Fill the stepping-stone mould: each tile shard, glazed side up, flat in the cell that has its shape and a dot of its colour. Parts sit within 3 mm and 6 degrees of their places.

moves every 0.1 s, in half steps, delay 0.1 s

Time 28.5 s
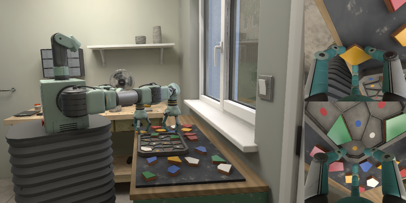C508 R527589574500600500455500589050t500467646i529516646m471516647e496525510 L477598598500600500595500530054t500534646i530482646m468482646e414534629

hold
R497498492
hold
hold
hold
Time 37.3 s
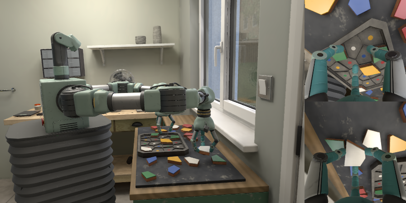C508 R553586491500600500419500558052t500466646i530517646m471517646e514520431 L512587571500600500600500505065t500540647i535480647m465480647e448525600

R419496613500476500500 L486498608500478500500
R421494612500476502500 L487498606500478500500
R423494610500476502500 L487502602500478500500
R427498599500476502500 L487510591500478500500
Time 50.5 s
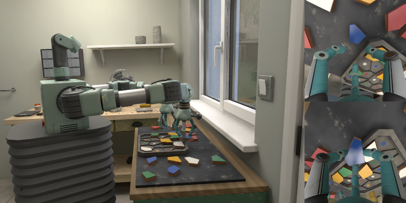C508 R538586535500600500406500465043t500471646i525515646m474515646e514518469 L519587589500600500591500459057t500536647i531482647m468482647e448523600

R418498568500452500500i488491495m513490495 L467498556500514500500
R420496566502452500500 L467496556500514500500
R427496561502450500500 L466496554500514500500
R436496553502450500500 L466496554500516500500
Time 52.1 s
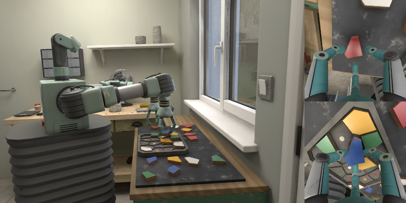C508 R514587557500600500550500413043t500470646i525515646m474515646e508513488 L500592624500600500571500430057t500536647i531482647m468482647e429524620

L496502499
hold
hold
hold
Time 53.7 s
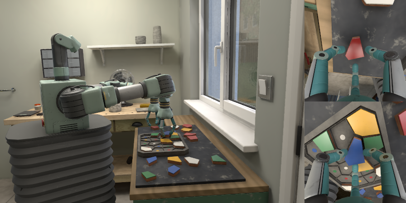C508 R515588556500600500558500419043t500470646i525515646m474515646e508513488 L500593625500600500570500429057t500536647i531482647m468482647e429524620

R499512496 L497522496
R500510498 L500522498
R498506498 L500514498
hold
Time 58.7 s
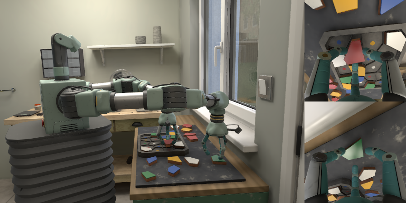C508 R569592484500600500420500440057t500464647i532518647m468518647e515520439 L516588519500600500410500456042t500529646i525485647m475485646e463517565

hold
L496498501
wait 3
R494496501
R493496505 L495496505
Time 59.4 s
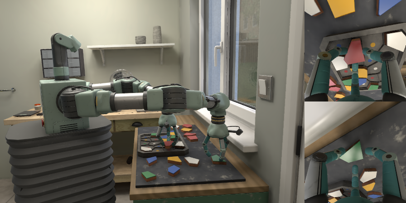C508 R569593484500600500418500442057t500464647i532518647m468518647e515521439 L516589518500600500408500460042t500529646i525485647m475485646e463518564

hold
L495496505
hold
hold
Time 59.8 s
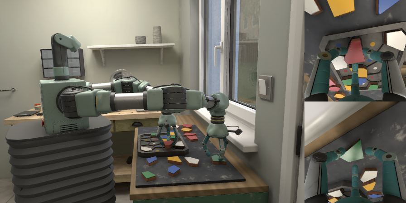C508 R569593484500600500418500442057t500464647i532518647m468518647e515521439 L516589518500600500408500460042t500529646i525485647m475485646e463518564

hold
R496506501 L496508501
R496516501 L494520501
R496522501 L494526503
R496520501 L494524503
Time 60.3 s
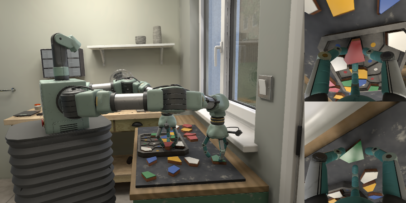C508 R569595484500600500418500442057t500464647i532518647m468518647e515522440 L516591518500600500408500460042t500529646i525485647m475485646e463519564

L496514503
hold
R496498499
L496498501i485510493m512506495
hold
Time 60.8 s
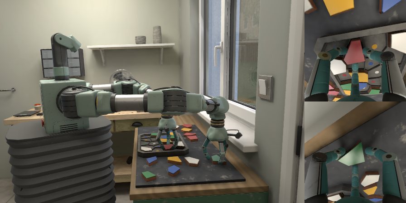C508 R569597485500600500418500442057t500464647i532518647m468518647e515523440 L516594519500600500408500460042t500529646i526485647m475485646e463521564

hold
R496498501t500506500i496498500m504498500 L496496501t500495498i493505497m506503498
L496494501t500499500i500500501m500500501
R496498501t500506500i496498500m504498500 Lt500501500i501499500m499499500
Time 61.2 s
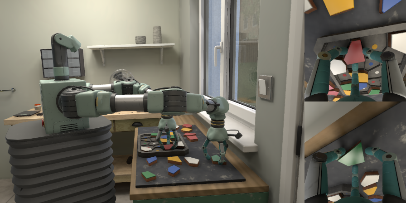C508 R569598484500600500418500442056t500465647i531518647m469518647e515523440 L516594519500600500408500460042t500529646i526486646m475485646e463521564

Rt500506500i496498500m504497500 Lt500503500i502499500m498499500
Rt500503500i496498500m504497500 Li502499499m498499499
Rt500503499i497498499m503498499 Lt500502500
Rt500506497i492495497m508495497 Li502499500
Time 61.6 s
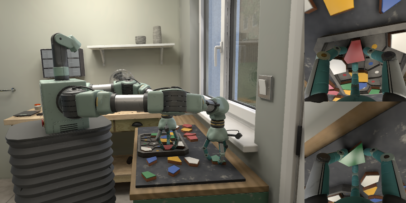C508 R569598484500600500418500442046t500470647i527516647m472516647e515523440 L516593519500600500408500460048t500532646i528484647m473484646e463521564

Rt500511496i487492495m513493495 Lt500501500i501499500m499499500
R496492501t500512496i486492495m514492495 L496496501t500501500m499500501
R496484501i487492495 L496490501t500501500m499500501
R496466501 L496480501t500501500
R496446501m513491495 L496470501
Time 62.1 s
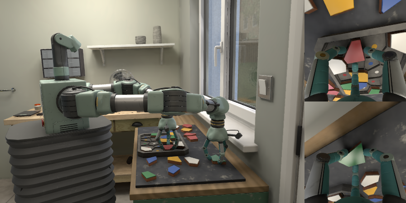C508 R569597484500600500418500442044t500471646i526515646m474516646e515523440 L516593518500600500408500460051t500533646i529483647m471483647e463521564

R496434501 L496464501
R496436501 L496466501
R496452501 L496474501
R496472501 L496484501
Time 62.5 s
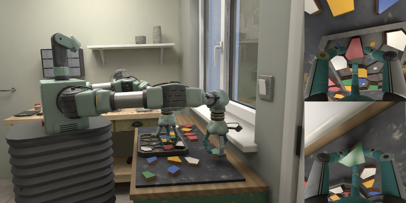C508 R569588484500600500418500442044t500471646i526515646m474516646e515518439 L516588518500600500408500460051t500534647i529483647m471483647e463518565

hold
hold
hold
B500502497
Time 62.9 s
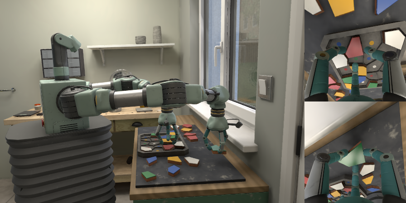C508 R569586484500600500418500442044t500471646i526515646m474516646e515516439 L516587518500600500408500460051t500534647i529483647m471483647e463517565

B501506489
B502512476
B502519464
B503525452
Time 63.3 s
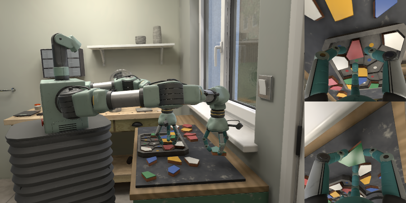C508 R567586479500600500416500446044t500471646i526515646m474516646e512516437 L516587515500600500407500464051t500534647i529483647m471483647e464516565

B505531443
B506535434
B506538428
B506539424
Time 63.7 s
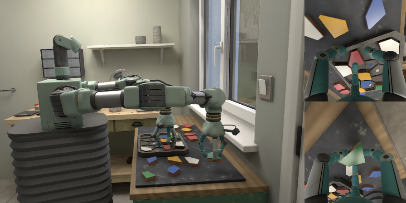C508 R557585462500600500408500462044t500471646i526515646m474516646e497516430 L513587507500600500402500481051t500534647i529483647m471483647e471516564

B507540422
Rm512490495 B507541421
B507540424
B506537429
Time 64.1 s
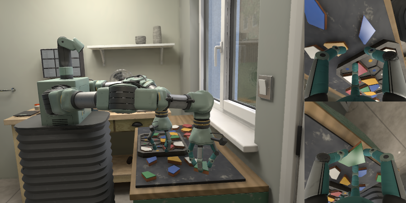C508 R540586440500600500401500484044t500471646i526515646m473516646e475516424 L507587494500600500400500504051t500534647i529483647m471483647e479517560

B506533435
B505529443
B504524454
B502518465
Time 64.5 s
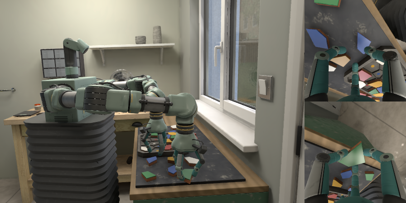C508 R524585427500600500400500502044t500471646i526515646m473515646e455517423 L501587486500600500402500522051t500534647i529483647m471483647e486517555

B501512477
hold
hold
hold
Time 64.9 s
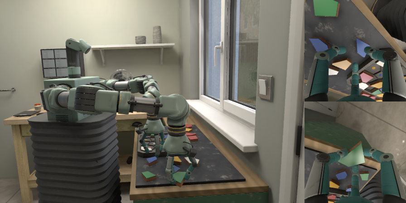C508 R518585424500600500400500508044t500471646i526515646m473515646e447517423 L499587484500600500404500528051t500534647i529483647m471483647e488517553

hold
R497496505500500500500
hold
R497494505
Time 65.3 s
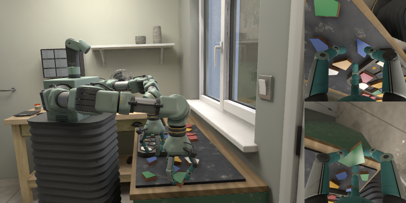C508 R518586424500600500400500508044t500471647i526515646m473515646e448516424 L499587484500600500404500527051t500534647i529483647m471483647e488517553

hold
hold
hold
hold
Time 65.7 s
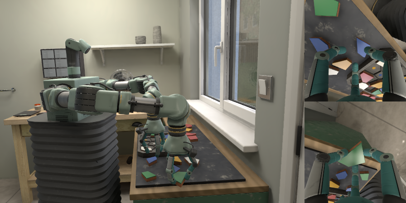C508 R518585424500600500400500508044t500471647i526515646m473515646e448516424 L499587484500600500404500527051t500534647i529483647m471483647e488516553

hold
R493498517500490500500 L505500515500496500500t500506500i505497500m495497500
R489500532500478500500 L511502529500492500500
R481500556500466500500 L522502549500486500500
R476498575500458500500 L531500566498482500500
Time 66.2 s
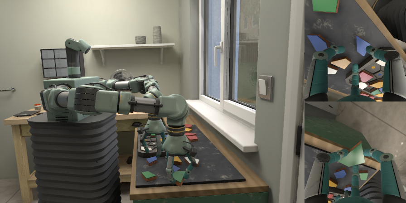C508 R518586427500600500400500501044t500471647i526515646m473515646e447516423 L500587486500600500403500525061t500539647i533481647m467481647e489517555

R469498596500454500500 L542498584498480500500
R466496611500450500500 L549496597500480500500
R463496620500450500500 L554496605500480500500
R462496624500450500500 L554498607500480500500
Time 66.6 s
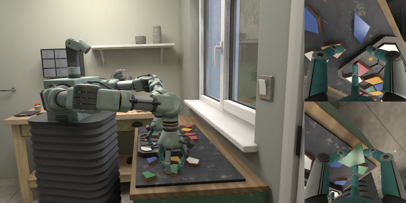C508 R513586443500600500404500474044t500471647i526515646m473515646e446515422 L508587500500600500401500514063t500540647i534480647m466480647e494516567

R460498622500450500500 L554498607500480500500
R462496624500450500500 L554498607500480500500
R462496622500450500500 L554496607500478500500
R462496624500452500500 L554496607500478500500
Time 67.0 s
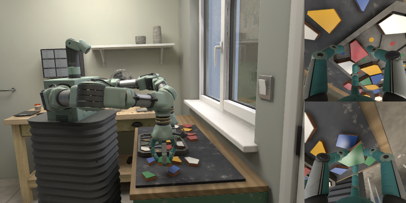C508 R507586463500600499415500447044t500471647i526515646m473515646e449514425 L518588517500600499400500502063t500540647i534480647m466480647e498515583

R462496624500452500500 L554498607502480500500e505508576
R462496622500450500500 L554498607502480500500
R462498622502450502500 L554498607500480500500
R462498622502450502500 L554498605500480500500
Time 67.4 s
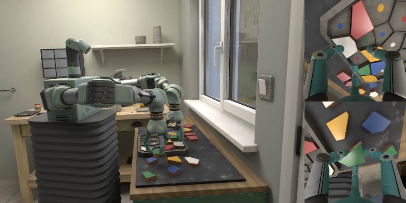C508 R502586484501600499434500425044t500471647i526515646m473515646e455512431 L528588535500600500401500490063t500540647i534480647m466480647e499515597

R462498622500452502500 L554498605500480500500
R462496622500450500500 L554498605500480500500
R462496622500450500500 L554496607500478498500
R462496622502450500500 L554496605500480498500
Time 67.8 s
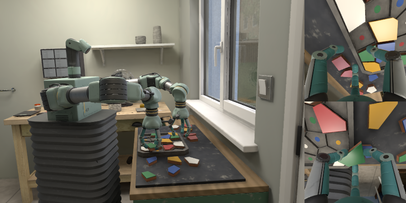C508 R496586504500600499458499409044t500471647i526515646m473515646e463512442 L538588552500600499402499478063t500540647i534480647m466480647e498516609

R461498620500450500500 L551500601502480500500
R461498620500452500500 L548508595502480500500
R463498616500452500500 L542516584500480500500
R466498611502452500500i489491495 L536522571500480500500
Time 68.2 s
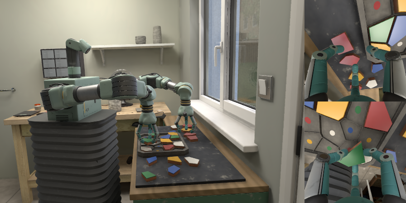C508 R490586525500600499486499401044t500471647i526515646m473515646e471511458 L547589569500600500406500466063t500540647i534480647m466480647e497516617

R467498597502450500500 L527522552500482500500
R473498582502450500500 L516520534502484500500
R479498558500450500500 L507514517
R486500539500446500500
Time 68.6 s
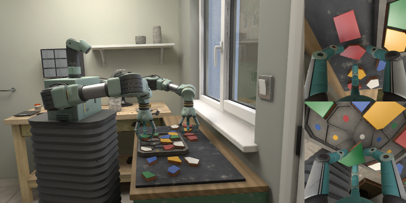C508 R486586542500600500515500401044t500471647i526514646m473515646e475510473 L552593578499600500410499457063t500540647i534480647m466480647e497519620

R491500520500424500500
R495498507500400502500
R496496501500380502500
R498496498500372500500
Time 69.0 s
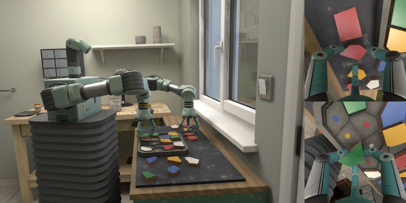C508 R485587545500600499558499419044t500471647i526514646m473515646e476508479 L552593579500600500410500456063t500540647i534480647m466480647e497520620

R498496498502370500500
R498498498502370500500
R498498498500370500500
R498498498500374500500i488493496
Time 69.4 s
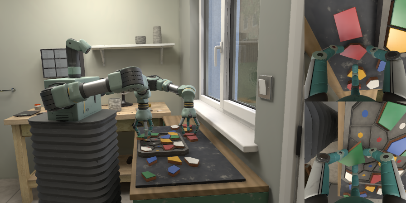C508 R485587545500600500598500480044t500471647i526514646m473515646e475504480 L552593579500600500410500456063t500540647i534480647m466480647e497520620

R498504498500402500500
R498510498500434500500
R498510498500466500500
hold
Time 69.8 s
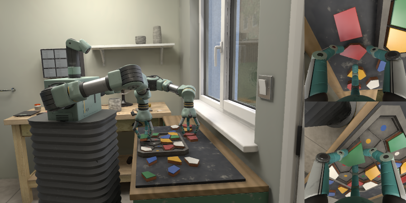C508 R485588545500600500594500534044t500471647i526515646m473515646e475502481 L552593579500600500410500456063t500540647i534480647m466480647e497520620

hold
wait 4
R495498495 L495496495
hold
R497498494
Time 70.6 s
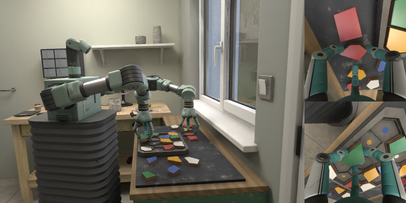C508 R485589545500600500593500537044t500471647i526515646m473515646e475503481 L552593579500600500410500456063t500540647i534480647m466480647e497520620

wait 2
L498496498
hold
R498498498 L498498498
R498506498 L496508499
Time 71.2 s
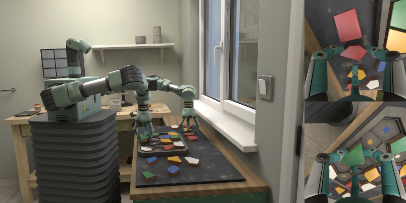C508 R485589545500600500593500537044t500471647i526515646m473515646e475503481 L552593578500600500410500456063t500540647i534480647m466480647e497520620

R498512498500498500500 L496516499500500498500
R498516498 L496522499
R498512498 L498518498
R498506498
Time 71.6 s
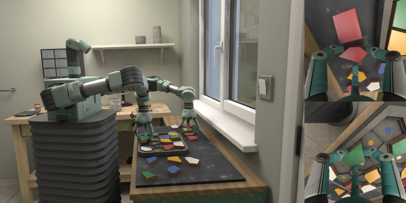C508 R485591545500600500593500538044t500471647i526515646m473515646e475504481 L552596578500600500410500456063t500540647i534480647m466480647e497521620

hold
R498498498
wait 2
Rt500507498i493495498m508493497 L496500499t500495500i496503500m505503500
R498496498t500502499i498499499m502498499
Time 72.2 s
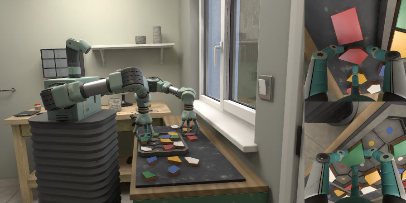C508 R485592545500600500593500538044t500471647i526515646m473515646e476505481 L552597578501600500410500456063t500540647i534480647m466480647e497522620

Rt500499500i501500500m499501500 Lt500495500i496503500m505503500
Rt500498500i502501500m498501500 Lt500495500i495502500m505503500
Rt500497500i503502500m497502500 L498498498t500495500i495502500m502501500
Lt500498499i498501499m503502499
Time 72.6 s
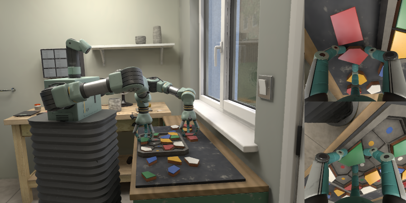C508 R485592545500600500593500538048t500469647i527516646m472516647e476505481 L552598578501600500410500456053t500535647i531483647m471483647e497523620

Rt500497500m499501500 Lt500495498i493504497m509505497
Lt500491497i488508496m514509495
Lt500489497i486508495m515509494
R498496498 L496496499
R498488498500502500500 L496488499
R497480496500504500500 L496478499500498500500
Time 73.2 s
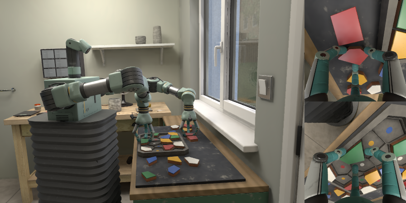C508 R485592545500600500593500538053t500465647i530517646m470518647e476505481 L552598578500600500410500456049t500533646i529484646m472484646e497523620

R498474490500516500500 L491460497500494500500
R499474480500528500500 L487446496500486500500
R502480465500540500500 L474440490500474500500
R506488450500546500500 L459444483500462500500
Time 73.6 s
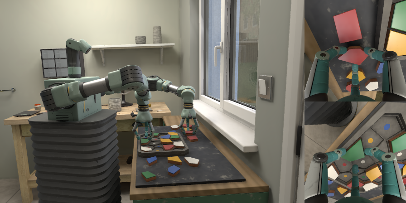C508 R485589544500600500595500531053t500465647i530517646m470518647e475503479 L552593578500600500412500453049t500533646i529484646m472484646e496520621

R508494438500548500500 L441460475500454500500
R510498427500550500500e488512431 L430478471500452500500
R512498425500550500500 L422492468500450500500
R511498423500550500500 L417496465500450500500
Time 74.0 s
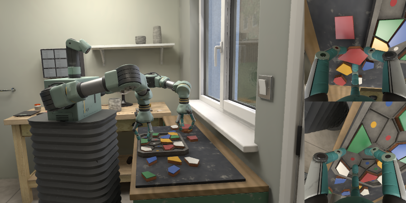C508 R486587534500600500600500504053t500465647i530517646m470518647e473502470 L544586575501600500425500434049t500533646i529484646m472484646e495515625

R510498425500550500500 L415496466500450500500
R510498425500550498500 L413496464500450502500e496516513
R510498425500548498500 L413498466498450502500
R511498423500548500500 L415498464498450500500
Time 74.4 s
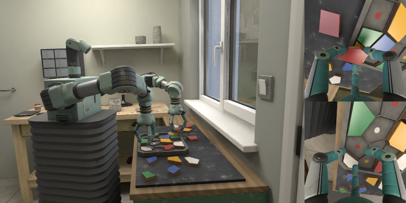C508 R488587522500600500597500475053t500465647i530517646m470518647e470504459 L530586569501600500447500415049t500533646i529484646m472484646e493516629

R511498423500550500500 L415496466500450500500
R511498423500550500500 L415496466500450500500
R510498425500550500500 L417498467500450502500
R510498425500550500500 L421498466500450502500
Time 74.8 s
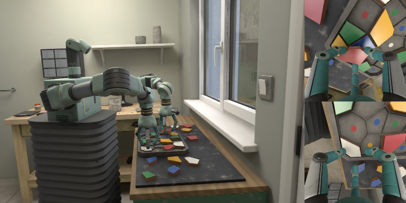C508 R491587509500600500586500448053t500465647i530517646m470518647e465504448 L516586564501600500474500403049t500533646i529484646m472484646e493518630

R510498427500550500500 L430498471500450500500
R511498431498550500500 L441498475500450500500
R510502439498548500500 L457500483500450500500
R508506450498548500500 L470500489498444502500i487506496m513510495
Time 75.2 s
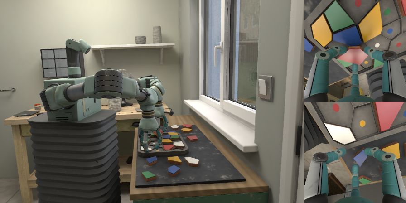C508 R492587497500600500567500426053t500465647i530517646m470518647e459506439 L504586559501600500503500400049t500533646i529484646m472484646e494521628

R504516463500550500500 L483500495498422502500
R502520475500550500500 L491500497498394500500
R500516488500554498500 L496498501500374500500
R499508494500556498500 L498500500500370500500
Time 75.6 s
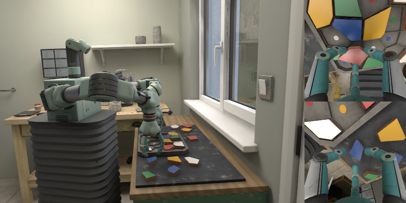C508 R494590489499600500543500410053t500465647i530517646m470518647e456508434 L500587557500600499544499410049t500533646i528484646m471484646e494525627

R498508498500550498500 L498504500500396500500
R496512501500540500500 L498510500500430500500
R498510502500524500500 L498510500
L498504500500486500500
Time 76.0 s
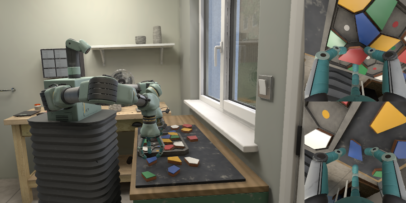C508 R494592489500600500514500401053t500465647i530517646m470518647e456511433 L500588557500600499588499453049t500533646i528484646m471484646e494530627

hold
Li488507496m514508495
hold
L498498500
